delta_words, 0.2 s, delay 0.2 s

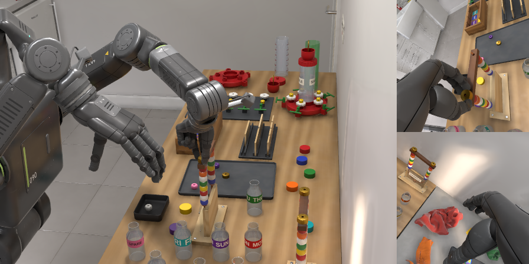R -149 482 823, 0 100 0, 98 0 -20, 96, tips 15 -12 123, 21 106 124, 4 106 125, -13 107 122, -28 104 102. L -25 669 1174, 0 100 0, 31 0 -95, 15, tips 15 -33 124, 24 -63 125, 7 -63 125, -10 -40 64, -21 -39 58. Base. Camera 914, -2 46 89, 100 5 0

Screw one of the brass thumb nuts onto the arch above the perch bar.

R right 0 L left 1 up 1 away 1 cw 37 close 14t502483494i499508497m499508497r500500496l501499496 B500500500
